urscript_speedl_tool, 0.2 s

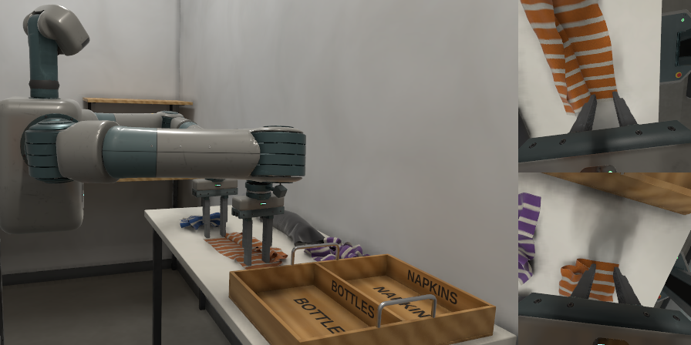R 10 423 1234, 1 100 1, -87 1 -49, 42. L -118 422 1461, 2 100 1, -91 2 -41, 39. Base. Camera 445, 1 16 99, 100 -4 0

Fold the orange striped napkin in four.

speedl(in_tool([-0.001, -0.002, 0.019, 0.00, 0.00, 0.00]), a=5) # right
rq_move(171) # right
speedl(in_tool([0.000, -0.001, 0.019, 0.00, 0.00, 0.00]), a=5) # left
rq_move(177) # left
set_base([0.000, 0.000, 0.00])
